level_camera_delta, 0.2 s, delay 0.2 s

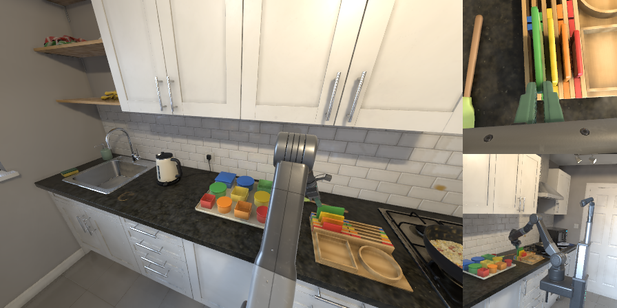R 446 549 617, 50 86 -11, -32 6 -95, 8. Base. Camera 691, 0 40 91, 100 0 0

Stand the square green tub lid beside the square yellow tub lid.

R503510500500500501493 B500500500
